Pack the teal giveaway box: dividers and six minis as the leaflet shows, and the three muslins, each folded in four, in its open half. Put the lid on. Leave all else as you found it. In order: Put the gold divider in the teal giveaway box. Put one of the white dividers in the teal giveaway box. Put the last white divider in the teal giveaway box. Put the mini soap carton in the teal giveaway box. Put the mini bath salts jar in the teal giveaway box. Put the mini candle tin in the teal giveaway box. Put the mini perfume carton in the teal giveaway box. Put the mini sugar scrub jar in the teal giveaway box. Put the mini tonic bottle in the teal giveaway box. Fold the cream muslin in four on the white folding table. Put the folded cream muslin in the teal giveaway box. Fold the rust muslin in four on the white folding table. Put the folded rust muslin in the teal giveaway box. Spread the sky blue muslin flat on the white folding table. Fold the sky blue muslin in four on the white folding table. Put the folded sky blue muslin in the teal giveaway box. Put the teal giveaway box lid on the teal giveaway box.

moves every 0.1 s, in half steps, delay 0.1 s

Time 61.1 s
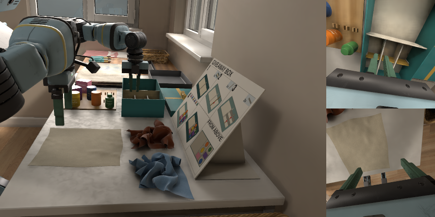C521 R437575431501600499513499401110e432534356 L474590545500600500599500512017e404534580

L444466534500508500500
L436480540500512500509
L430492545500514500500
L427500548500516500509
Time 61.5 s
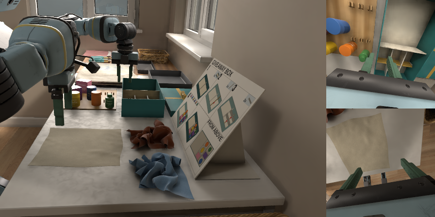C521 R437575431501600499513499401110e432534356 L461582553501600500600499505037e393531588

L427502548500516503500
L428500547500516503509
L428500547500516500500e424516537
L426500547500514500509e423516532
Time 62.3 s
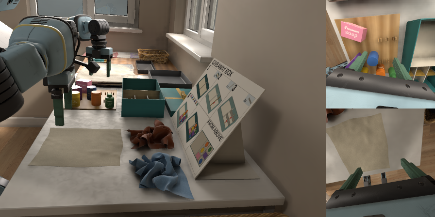C521 R437576431501600499513499401110e432534356 L429583574501600499598499482073e360539604

L431506544501512501500
L437512541500510500500
L447520534
L456528529501502501500
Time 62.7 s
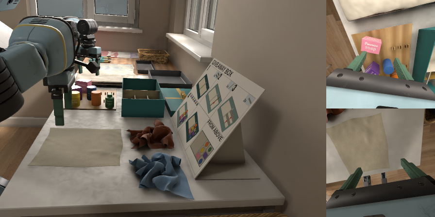C521 R437575431501600499513499401110e432534356 L415584583501600500596499473078e344546606

L469536519
L479540512
L489540505
L497536503
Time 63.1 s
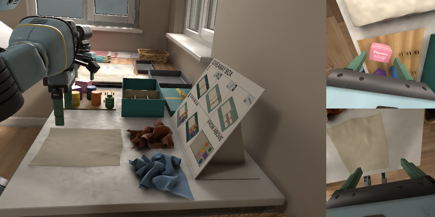C521 R437575431501600499513499401110e432534356 L409592587501600500596499473078e335551606

L500528500
L500518500
hold
hold
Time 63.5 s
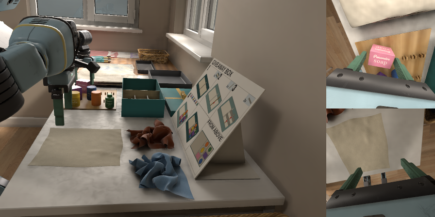C521 R437575431501600499513499401110e432534356 L409597587500600500596500473078e333552605

hold
L500500500500500500497
hold
L500500500500500500497
hold
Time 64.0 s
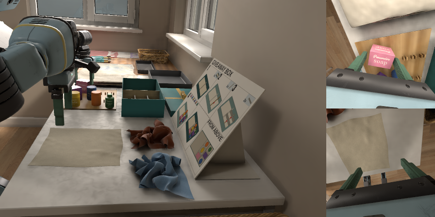C521 R437575431501600499513499401110e432534356 L409597587500600500596500473075e333552605

L500500500500500500497
hold
L500500500500500500497
hold
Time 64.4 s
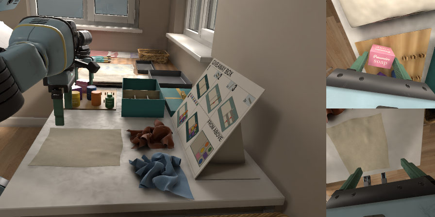C521 R437575431501600499513499401110e432534356 L409597587500600500596500473069e333552605

L500500500500500500497
hold
L500500500500500500497
hold
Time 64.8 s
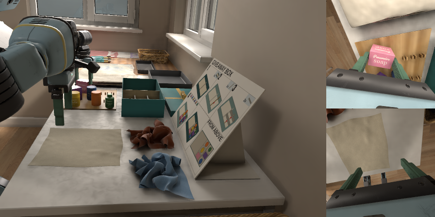C521 R437575431501600499513499401110e432534356 L409597587500600500596500473063e333552605

L500500500500500500497
hold
L500500500500500500497
L500500500500500500497
hold
L500500500500500500497
hold
L500496500
L500486500
L501470499
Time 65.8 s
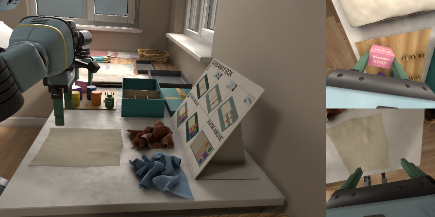C521 R437575431501600499513499401110e432534356 L409597587500600500596500473060e333552605

L506450497
L511436495
L521432488
L533434479
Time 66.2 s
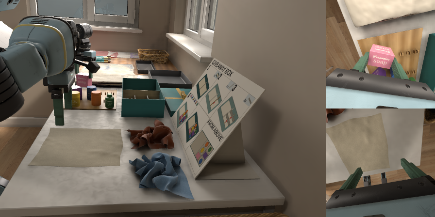C521 R437575431501600499513499401110e432534356 L410587586501600500596499473060e336550606

L542442474500502500500
L546456470500512500500
L546474467500526500500
L547488466500534500500
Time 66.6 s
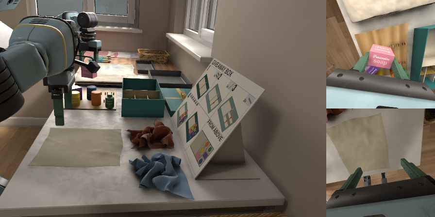C521 R437575431501600499513499401110e432534356 L418575581501600500595500470060e348544606

L550496466500536500500
L550498466500536500500
L547500466500538500500
L547500466500538500500
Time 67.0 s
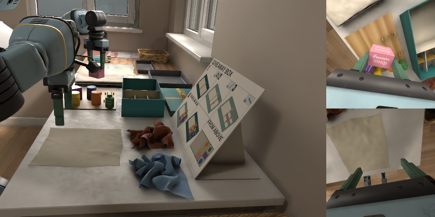C521 R437575431501600499513499401110e432534356 L429574573500600500584500446060e360540604

L547500466500536500500
L549500464499536499500e547484483
L549500464499536499500e547482480
L547498466500538500500e550484477
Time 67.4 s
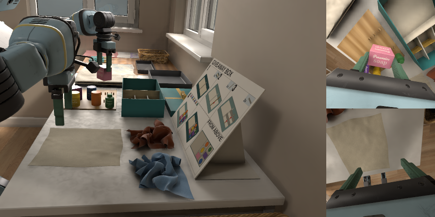C521 R437576431501600499513499401110e432534356 L439574566500600500566500425060e371537601

L547498466500538500500
L549500467500536500500
L549502467500536500500
L547500466501536499500
